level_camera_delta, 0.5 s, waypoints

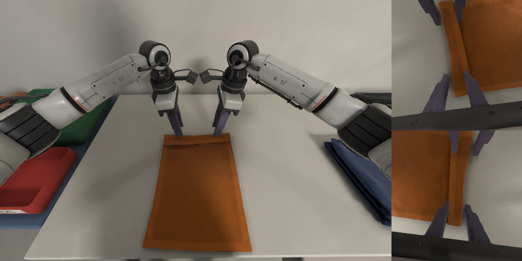R 76 403 402, -16 99 0, 0 0 100, 36. L -60 403 402, 16 99 0, 1 0 -100, 36. Base. Head 0 46. Camera 1285, 0 72 70, 100 0 0

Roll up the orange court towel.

R501543509483500493495 L498543503484501506500 B500500500 E500501
